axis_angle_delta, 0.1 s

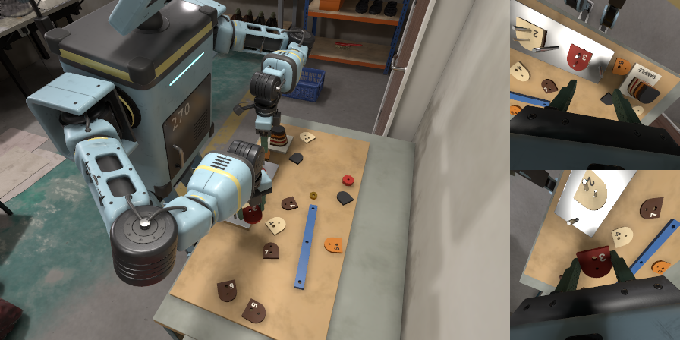R 328 -150 137, 1 0 -100, 68 73 0, 54. L 277 116 157, 0 0 -100, -19 98 0, 66. Base. Camera 546 -603 840, -27 62 -73, 93 37 -4

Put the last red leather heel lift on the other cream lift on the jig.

right position: -4.0 4.9 0.1; rotation: 0.00 0.02 1.00 23.6; gripper: 4.5
left position: 2.2 5.8 0.0; rotation: 0.00 0.00 1.00 12.5
base: 0.0 0.0 0.0
